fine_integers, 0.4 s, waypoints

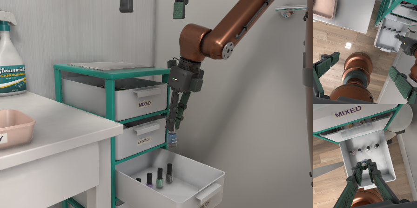R 632 -210 703, 25 0 -97, 0 -100 0, 17. L 511 18 1001, 0 0 -100, 0 -100 0, 138. Camera 128 429 956, 65 -72 -23, -74 -68 3
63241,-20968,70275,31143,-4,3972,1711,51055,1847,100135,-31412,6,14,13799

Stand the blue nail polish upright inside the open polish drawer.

63149,-21008,57676,31159,7,4060,49,51049,1830,100169,-31418,3,16,13800
